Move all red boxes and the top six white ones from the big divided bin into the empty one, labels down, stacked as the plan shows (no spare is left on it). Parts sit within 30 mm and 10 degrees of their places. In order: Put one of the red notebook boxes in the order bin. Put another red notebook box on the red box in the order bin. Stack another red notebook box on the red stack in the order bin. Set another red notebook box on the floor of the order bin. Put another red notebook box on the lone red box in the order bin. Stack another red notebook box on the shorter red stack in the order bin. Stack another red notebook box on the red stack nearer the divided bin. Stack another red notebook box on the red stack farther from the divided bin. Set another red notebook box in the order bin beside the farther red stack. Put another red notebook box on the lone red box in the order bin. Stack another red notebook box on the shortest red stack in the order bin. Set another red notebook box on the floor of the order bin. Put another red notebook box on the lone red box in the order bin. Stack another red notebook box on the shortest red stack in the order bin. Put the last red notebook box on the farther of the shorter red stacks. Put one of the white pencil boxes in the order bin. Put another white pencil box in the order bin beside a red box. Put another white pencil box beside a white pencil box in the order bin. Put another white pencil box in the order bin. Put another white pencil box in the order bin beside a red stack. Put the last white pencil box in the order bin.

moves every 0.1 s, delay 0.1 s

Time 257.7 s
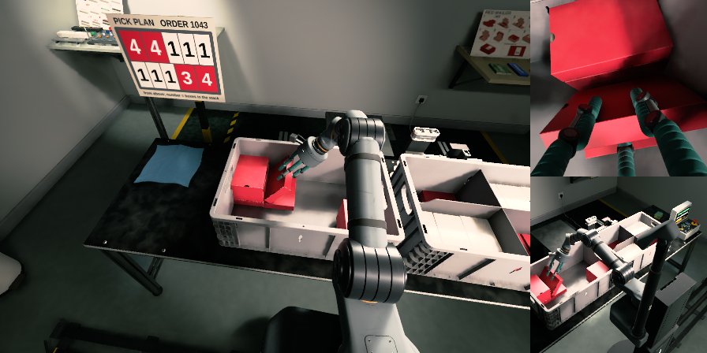C549 R519684414442581508473471592045e556592359 E510549

hold
R501500500500500499540
R502500500500500499540
R502500499500500499540
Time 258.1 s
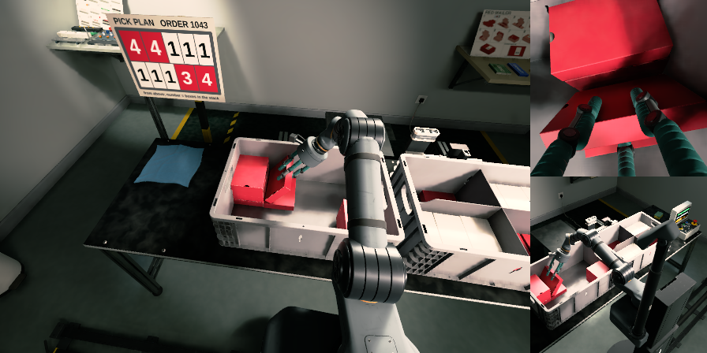C549 R519684414442581508473471592048e556591359 E510549

R502501499500500499540
R501501500500500499540
R501500500499500498540
R501500500499500498540
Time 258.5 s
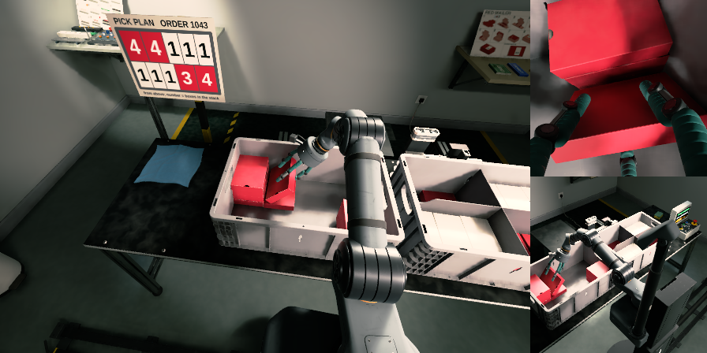C549 R520684414444582508473472592080e556591359 E510549

R501501500500500498540
R502504499500500497535
R501507499500500496500
R500511500499500495500
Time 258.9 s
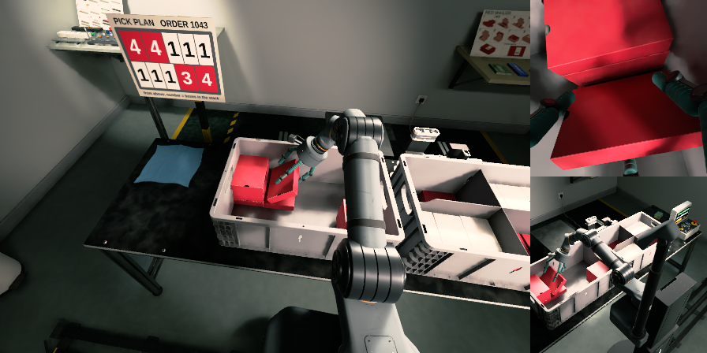C549 R520685413447584508471473592115e555591359 E510549

R500514500499500495500
R500517500499500495500
R499520500500500495500
R496520501500500496500
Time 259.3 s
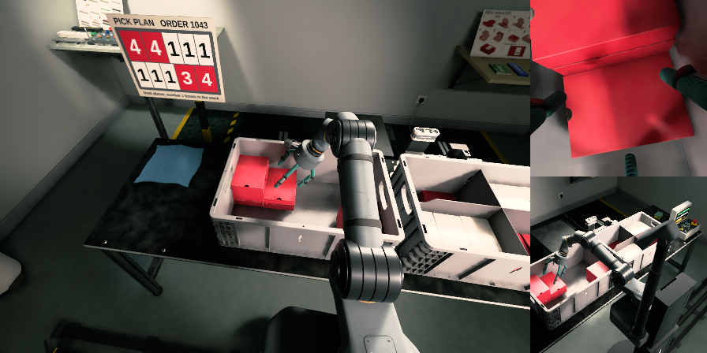C549 R520692413453588506470477592128e552593360 E510549

R495519501
R499512500
R503504500
R506500500
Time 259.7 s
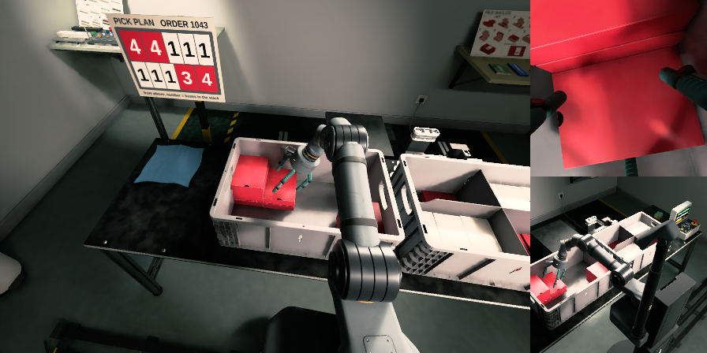C549 R519698413455589506469478592128e550598361 E510549

R507500499
R509499499
R511497498
R512493498
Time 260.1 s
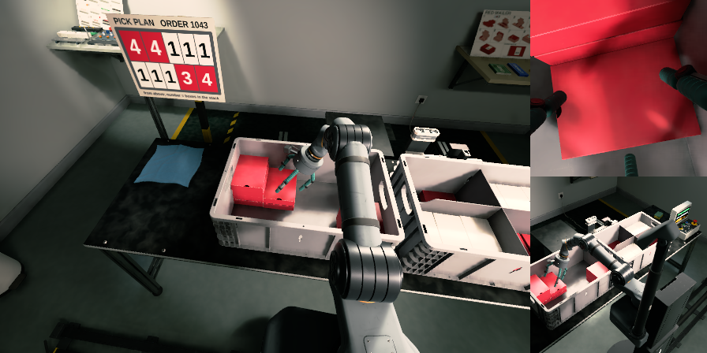C549 R523698413455589507469478592128e552598361 E510549

R512489498
R509479497500499499500
R507469496499500498500
R506459495499500497500
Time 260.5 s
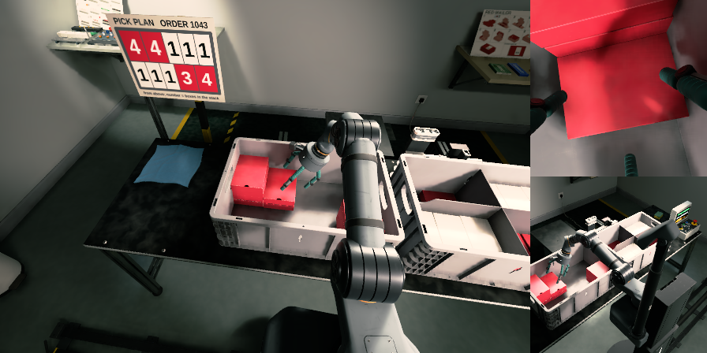C549 R527691412456590507468478592128e554593359 E510549

R507453494499500496500
R507450493499500496500
R507449493499499496500
R507449492498499496500
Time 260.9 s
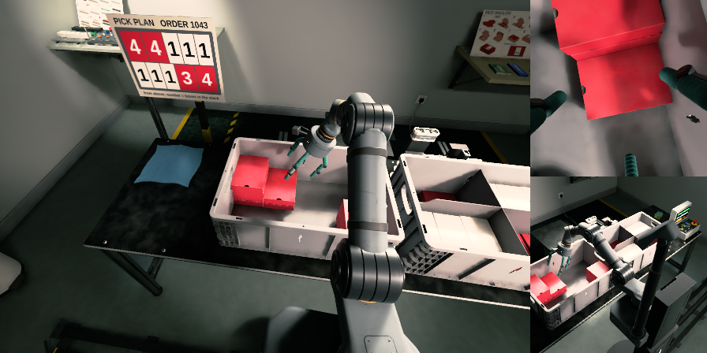C549 R530671409461592507468480593128e554579353 E510549

R506451490498500497500
R503458479499500498500
R498468467499500498500
R492481457
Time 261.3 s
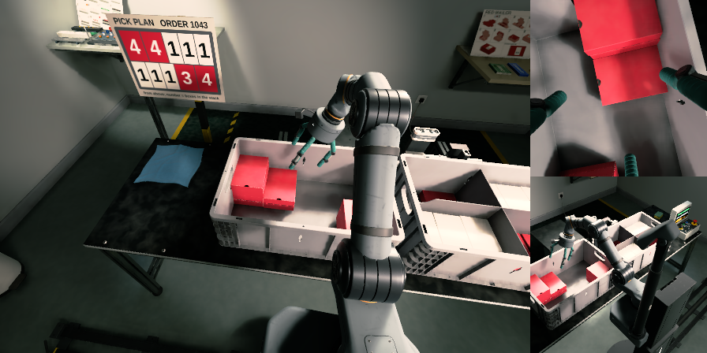C549 R532651402465593506467482593128e553566344 E510549

R488492451499500501500
R487497449499501502500
R488498449
R489498451498500501500
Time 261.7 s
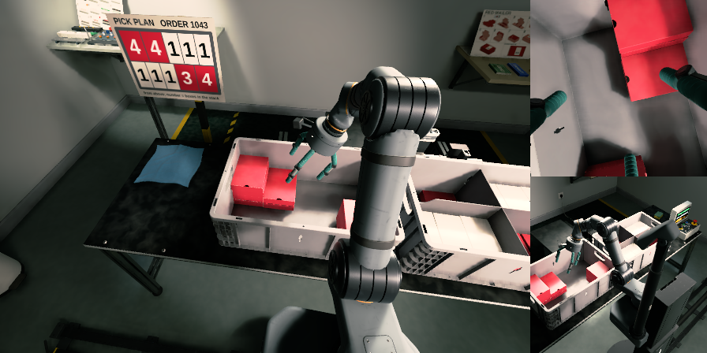C549 R528648382464593507469481593128e549552327 E510549

R489499455498500501500
R491499464
R493499473
R496500486
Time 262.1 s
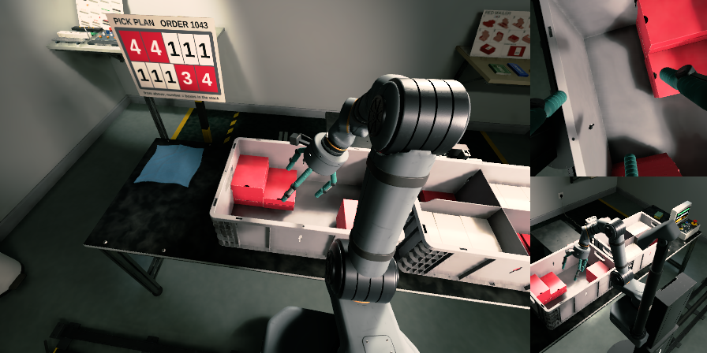C549 R523647365463593507470481593128e546545313 E510549

hold
R500501500
hold
hold
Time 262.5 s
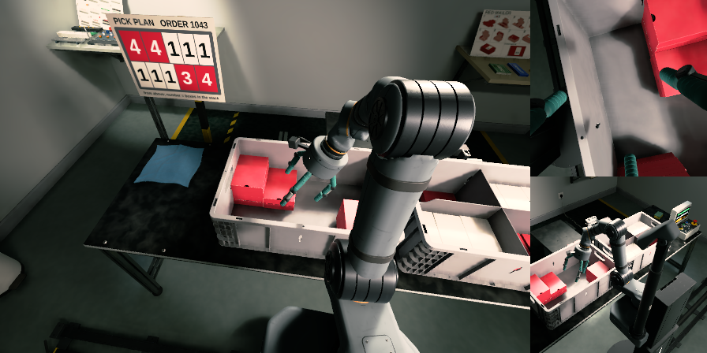C549 R523647362463593506470482593128e545545310 E510549

B500497500
B500492500
B501486500
B501480500
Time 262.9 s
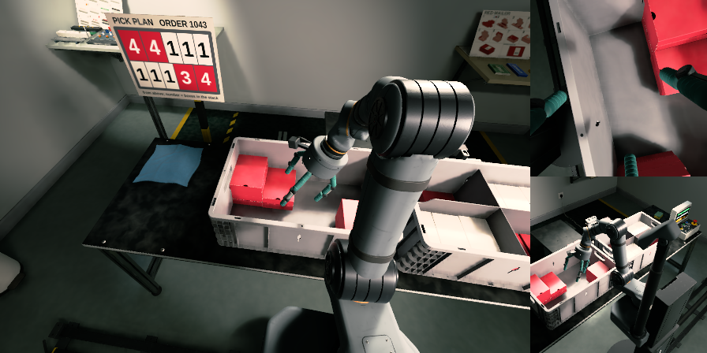C549 R523647362464593506469482593128e545545310 E510549

B501474500
B501469500
B501464500
B502459500
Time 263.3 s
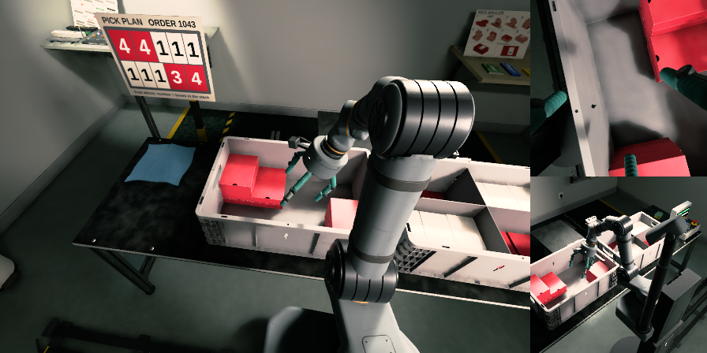C549 R523647362463593506469482593128e544545310 E510549

B502454500
B501450500
B502446500
B503442501
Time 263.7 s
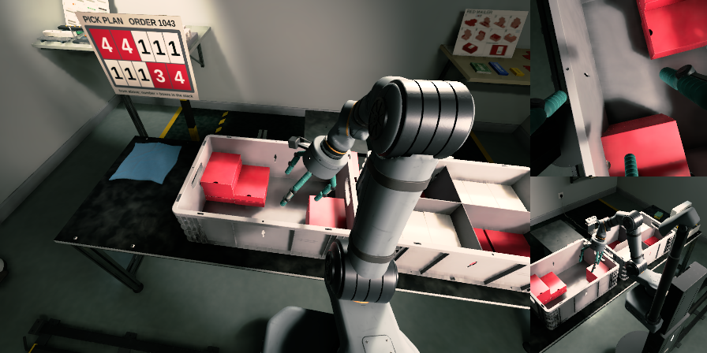C549 R523647362463593506469482593128e543545311 E510549

B502439501
B502436500
B503433500
B502430500
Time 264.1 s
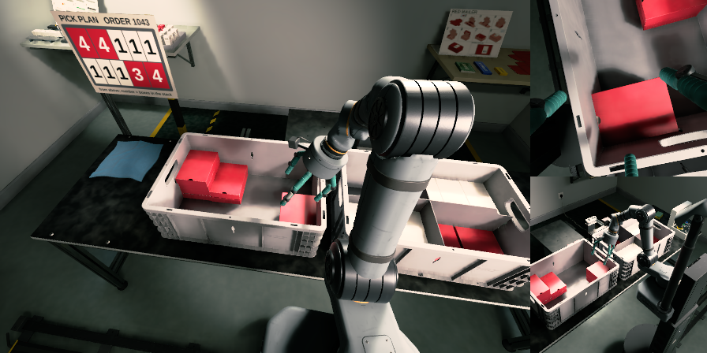C549 R523647362463593506469482593128e542545311 E510549

B502428500
B503427500
B503426500
B503426500
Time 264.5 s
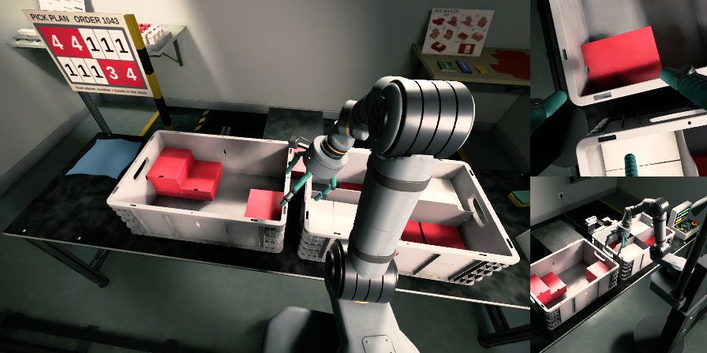C549 R523647362463593506469482593128e541545311 E510549

B502425500
B502426501
B503427501
B503428500
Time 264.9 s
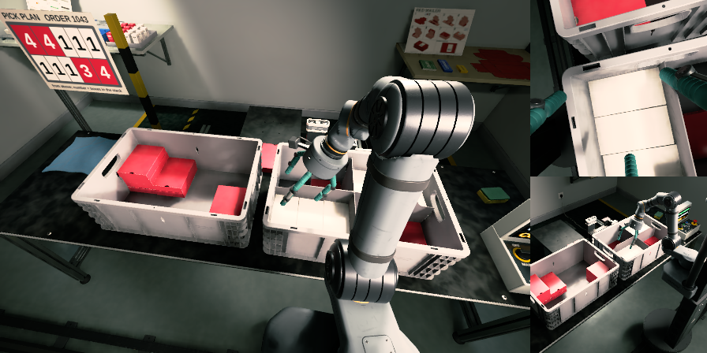C549 R523647363463593506469482593128e541545311 E510549

B502429500
B502432500
B503435500
B502438500
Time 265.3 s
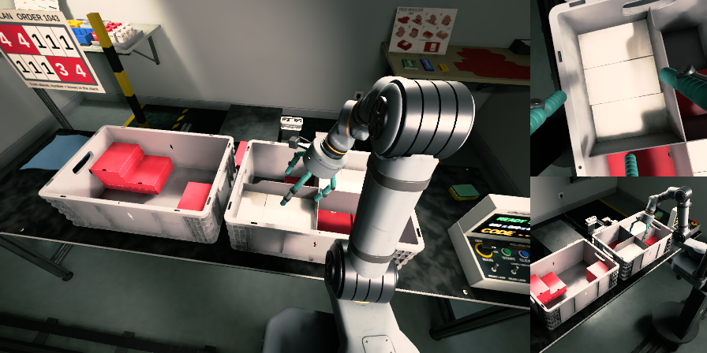C549 R523647363463593506469482593128e542545311 E510549

B501441500
B502444500
B502448500
B502453500
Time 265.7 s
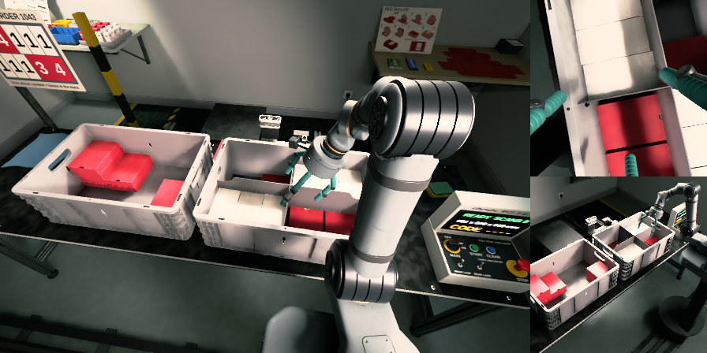C549 R523647362463593506469482593128e542545311 E510549

B502458500
B501463500
B501468501
B501473501
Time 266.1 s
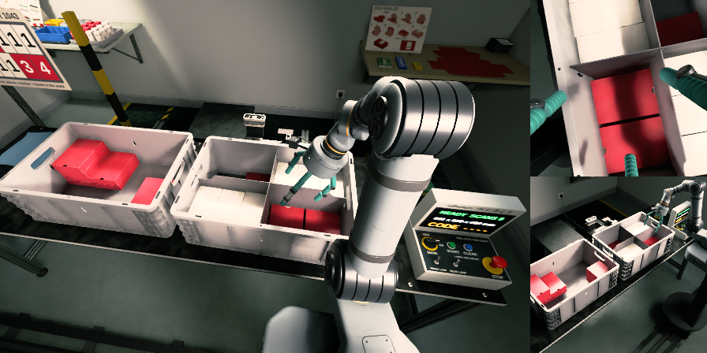C549 R523647362463593506469482593128e543545311 E510549

B500478500
B500484499
B501490500
hold
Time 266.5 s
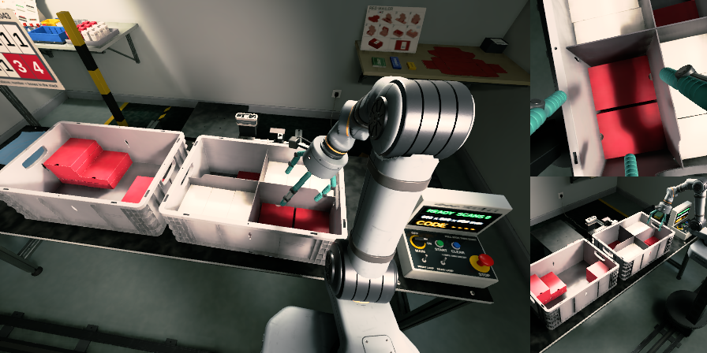C549 R523647362463593506469482593128e544545311 E510549

hold
hold
hold
hold
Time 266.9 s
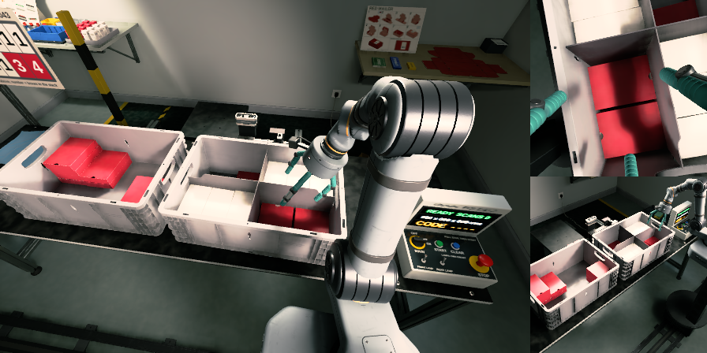C549 R523647362463593506469482593128e546545310 E510549

R502511500499500495460
R504523499498500489460
R505532499497500484460
R506535499497500481460
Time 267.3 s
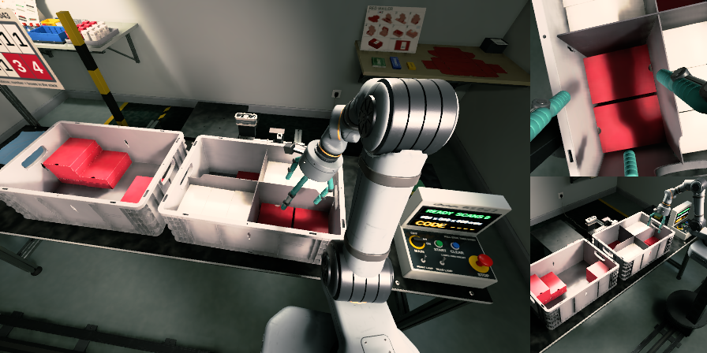C549 R524654362473596504468487594117e543545313 E510549

R507536499498500480461
R507536499498500480500
R507537499498500480500
R506537499498500481500
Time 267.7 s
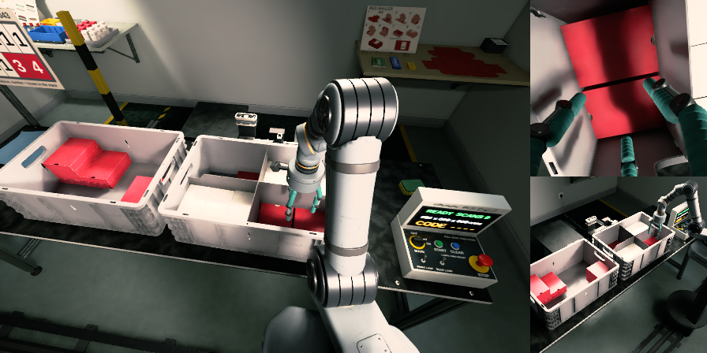C549 R527669362501600499466502594081e532550323 E510549

R506535499498500481500
R506533499498500482500
R505531499498500485500
R503528500499500490500
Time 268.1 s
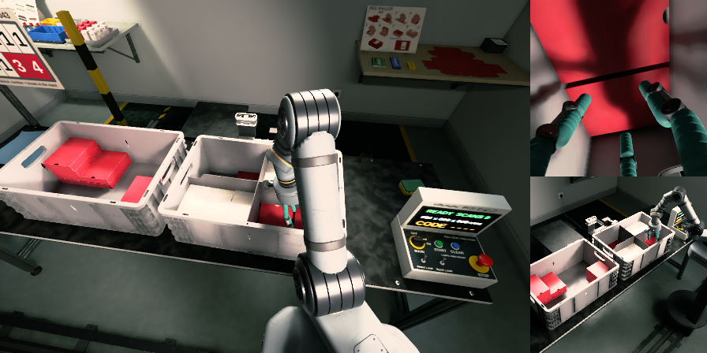C549 R530684361527596494469515594074e518561335 E510549

R502524500500500495500
R501520499
R501512499501499499500
R500504500
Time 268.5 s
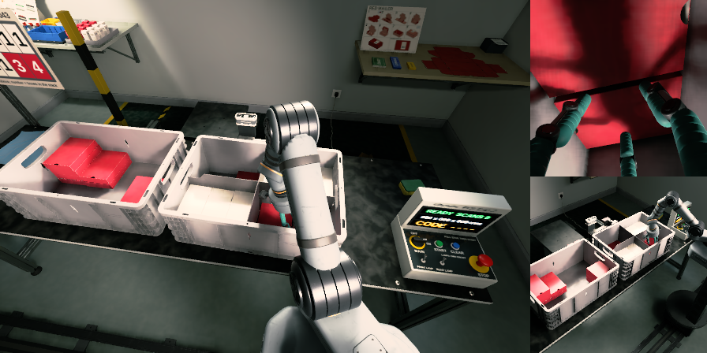C549 R531694361534594493470518594074e512571342 E510549

hold
hold
hold
hold
R502502499
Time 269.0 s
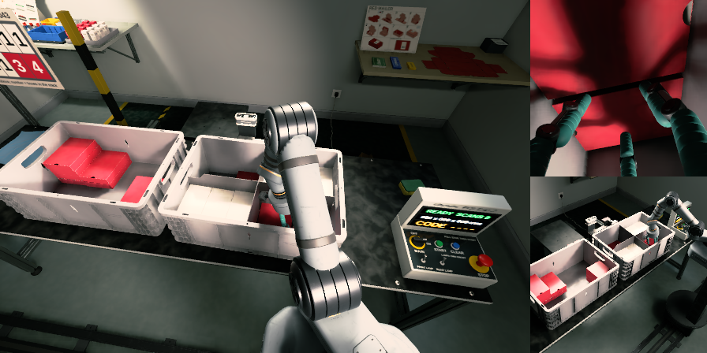C549 R531695361534594494469517594074e512572342 E510549

R504505499
R505505499
R503503499
R503500500
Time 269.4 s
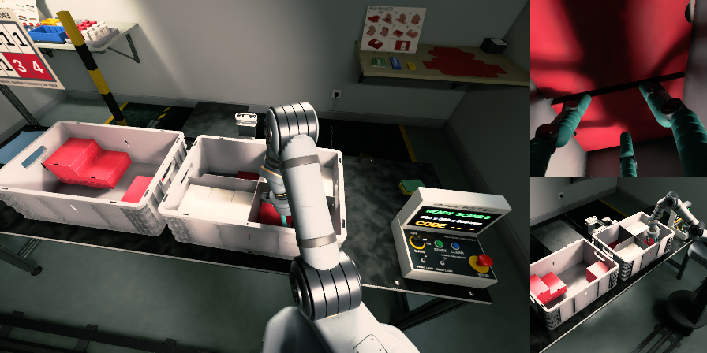C549 R532695361534594494469517594074e512572343 E510549

R504500499
R506501499
R505501499
R501500501
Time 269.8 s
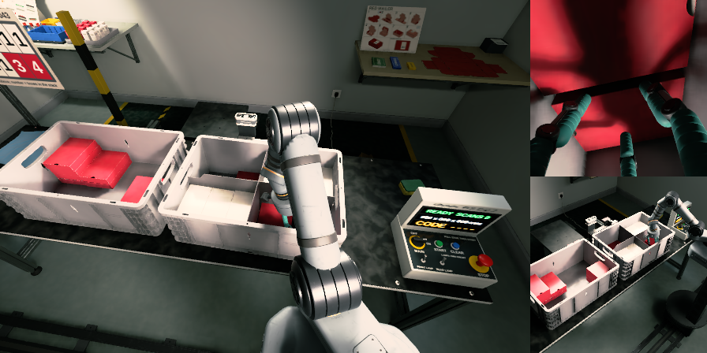C549 R533695361534594494469517594074e513572343 E510549

R498501501
R496502501
R495502501
R494502502
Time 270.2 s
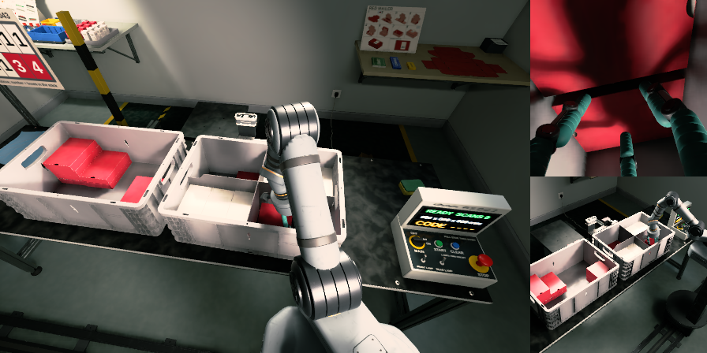C549 R532695361534594494469517594074e513572343 E510549

R495502502
R495501501
R495502501
R495502501
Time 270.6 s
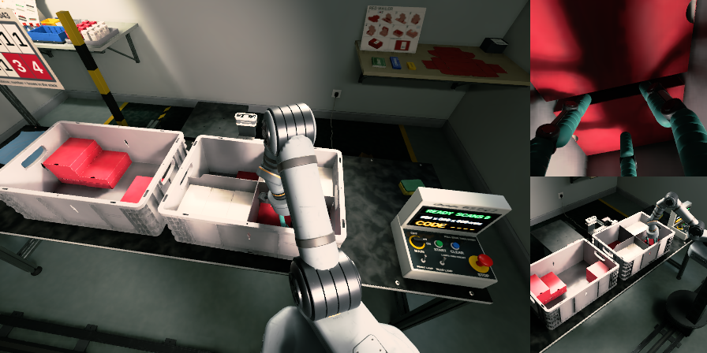C549 R530696361534594494469517594074e511573343 E510549

R495502501
hold
R499501501
hold
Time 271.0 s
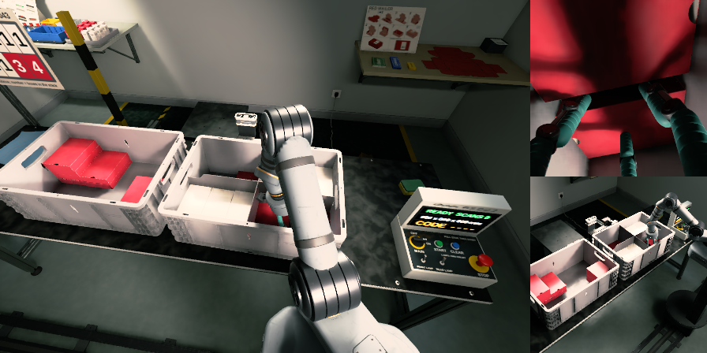C549 R529697361534594494469517594074e510574343 E510549

R500501500
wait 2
R502505500501500508500
R504509500502500515500
R501507500501500511500
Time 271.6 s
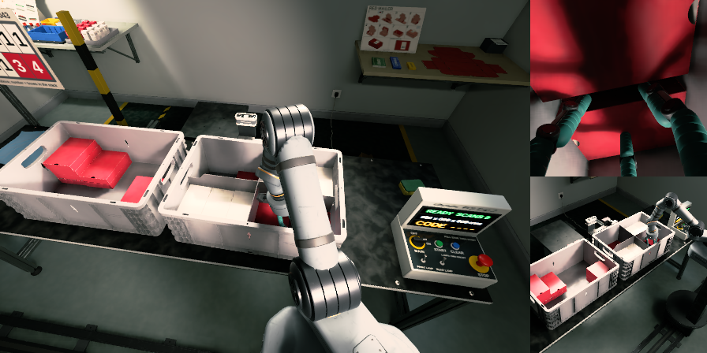C549 R529698361530595495468515594073e513573344 E510549

R494503501500500504500
R491501501500500501500
hold
R496501500
